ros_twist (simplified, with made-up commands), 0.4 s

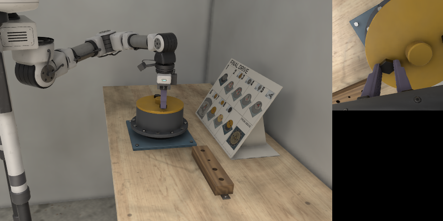R 637 -189 153, 1 0 -100, 52 85 0, 23. Base. Camera 67 -1140 574, 48 79 -37, 86 -51 4

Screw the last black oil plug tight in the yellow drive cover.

twist: {linear: {x: 0.000, y: -0.001, z: -0.001}, angular: {x: 0.00, y: 0.02, z: -1.29}}
gripper: {position: 0.034}
cmd_vel: {linear: {x: 0.000, y: 0.000}, angular: {z: 0.000}}
